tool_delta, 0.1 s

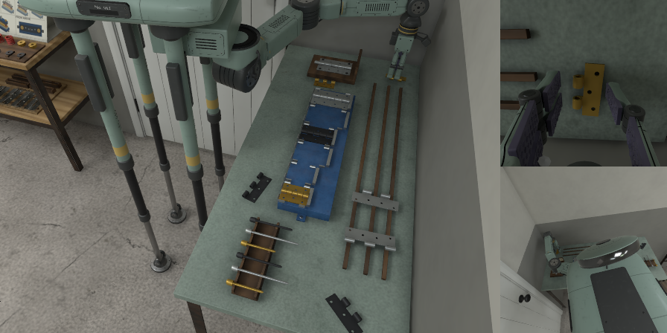R 536 831 1225, -2 100 -6, 32 7 94, 50. Base. Camera 869, 0 75 67, 100 0 0

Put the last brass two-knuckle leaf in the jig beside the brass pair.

R494500500500500500500 B500500500
